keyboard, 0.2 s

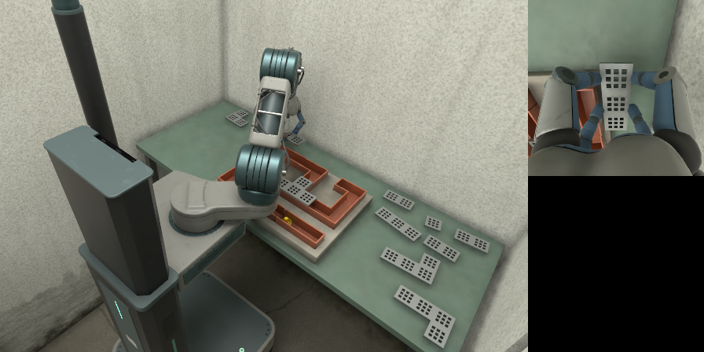R 121 771 1145, 0 100 1, 100 0 4, 68, tips 0 -43 157, 44 0 157, 0 44 157, -44 0 157. Base. Camera 857, 4 66 75, 100 -6 0

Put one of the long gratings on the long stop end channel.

> a2 r7 s39 q1 x15 thumb 0 -1 0 ring -1 0 1
